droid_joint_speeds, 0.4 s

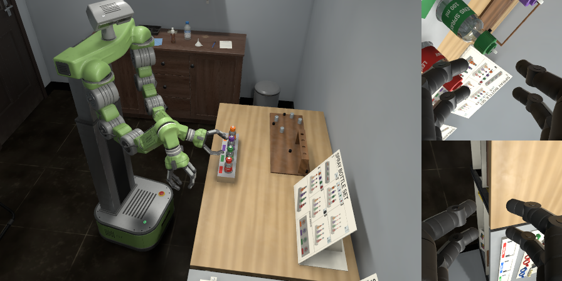R joints 24 10 69 58 72 -161 36, 559 -408 206, 31 -13 -94, 93 23 27, 33, tips 18 -24 147, 18 24 147, -18 25 147, -18 -24 147. L joints -46 -9 65 50 -42 -80 -53, 618 -63 154, 93 23 -28, 6 67 74, 52, tips 18 34 147, 18 -34 146, -18 -34 147, -18 34 146. Torso joints 671. Base. Camera 950 -1288 1254, -23 73 -65, 95 32 2

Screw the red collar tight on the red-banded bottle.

[-0.23, 0.08, 0.08, -0.28, 0.17, -0.15, -1.17, 0.74, 0.000, 0.000, 0.000, 0.000, 0.000, 0.000, 0.000, 0.000, 0.000, 0.000, 0.000, 0.000, -0.10, 0.11, -0.04, -0.34, -0.29, 0.03, -1.19, 0.58, 0.000, 0.000, 0.000, 0.000, 0.000, 0.000, 0.000, 0.000, 0.000, 0.000, 0.000, 0.000, 0.000, 0.000, 0.000, 0.000]
